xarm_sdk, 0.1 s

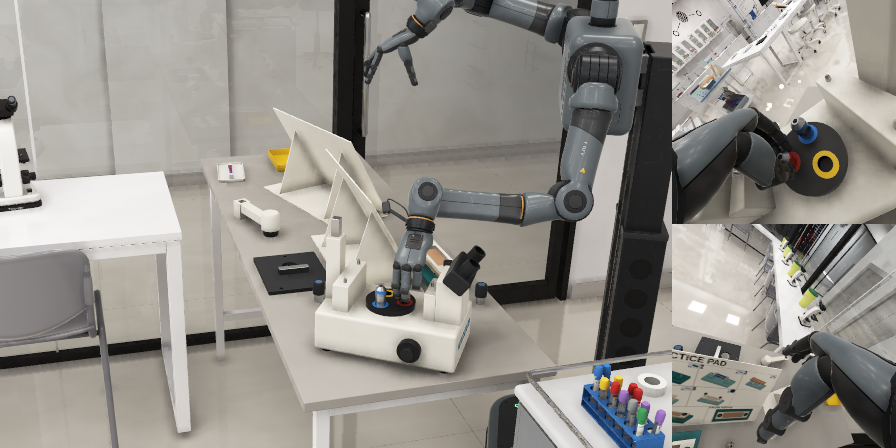R 564 68 492, 0 0 -100, 100 0 0, 96, tips 17 -13 122, 29 106 123, 6 107 125, -18 107 121. L 456 555 137, 0 -2 -100, -10 -100 2, 16, tips 17 -31 123, 25 -62 124, 6 -65 123, -13 -40 64. Base. Camera 278 2343 1059, 17 -90 -39, -98 -19 2
right.set_servo_cartesian([564.5, 67.9, 492.0, -179.9, 0.0, 90.0])
right.set_gripper_position(850)
right.move_thumb(16.8, -12.8, 121.9)
right.move_index(29.1, 106.0, 123.5)
right.move_middle(5.6, 107.0, 124.6)
right.move_ring(-18.0, 106.8, 121.1)
left.set_servo_cartesian([455.9, 554.5, 137.5, 179.0, -0.4, -5.6])
left.set_gripper_position(138)
left.move_thumb(16.8, -31.5, 122.9)
left.move_index(24.9, -62.3, 124.1)
left.move_middle(5.6, -64.8, 123.5)
left.move_ring(-13.2, -40.3, 64.5)
base.move(0.0, 0.0, 0.0)

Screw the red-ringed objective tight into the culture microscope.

right.set_servo_cartesian([562.8, 67.8, 492.8, -180.0, 0.0, 90.0])
right.move_thumb(16.8, -12.7, 121.9)
left.set_servo_cartesian([452.7, 556.0, 138.3, 179.2, -0.8, -25.1])
left.set_gripper_position(5)
left.move_thumb(18.8, -51.4, 115.9)
left.move_index(24.2, -53.2, 121.1)
left.move_middle(5.6, -56.0, 120.1)
left.move_ring(-13.2, -40.3, 61.5)
